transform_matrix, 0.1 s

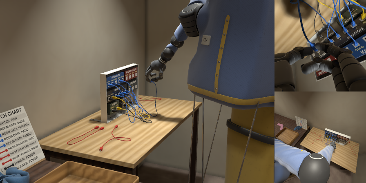R -100 -978 1093, 24 -60 -76, 92 -10 37, 0, tips 0 -31 165, 15 -4 168, -15 -25 119. Base. Camera 1081 1088 1573, -45 -86 -23, -88 47 0
matrix: 0.300 0.922 0.243 -0.100 0.795 -0.102 -0.598 -0.978 -0.527 0.372 -0.764 1.093; gripper: 0.000; thumb: 0.000 -0.031 0.165; index: 0.015 -0.004 0.168; middle: -0.015 -0.025 0.119
base: 0.000 0.000 0.000

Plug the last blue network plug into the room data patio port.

matrix: 0.110 0.919 0.380 -0.057 0.838 0.120 -0.532 -0.979 -0.535 0.377 -0.756 1.121; thumb: 0.000 -0.015 0.159; index: 0.015 -0.025 0.152
